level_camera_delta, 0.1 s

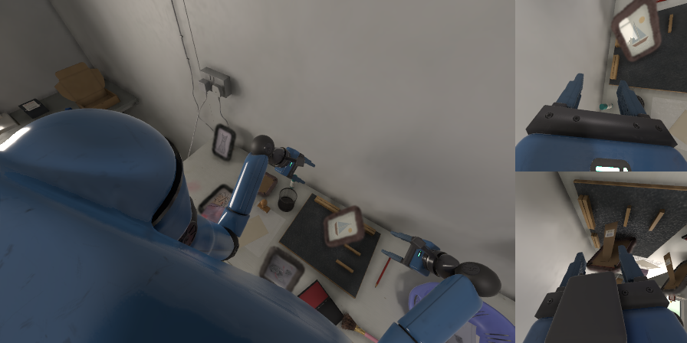R 470 710 197, -27 77 58, -52 39 -76, 62. L 182 606 430, 75 67 3, -49 58 -65, 62. Base. Camera 1746, 0 81 58, 100 0 0

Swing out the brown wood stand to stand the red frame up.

R504498494504504500500 L500500500 B500500500
